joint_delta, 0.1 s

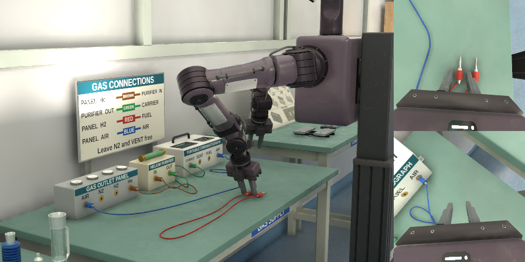R joints 89 58 -109 112 -77 -32 12, 467 -319 838, 29 -31 -91, -72 -69 0, 31. L joints 81 43 -123 120 -34 -14 -120, 308 51 756, -3 -42 -91, -100 6 0, 31. Torso joints 701. Base. Camera -529 1766 1307, 51 -84 -17, -85 -52 0

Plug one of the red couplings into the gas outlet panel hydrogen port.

L500500500500500500500469 B500500500
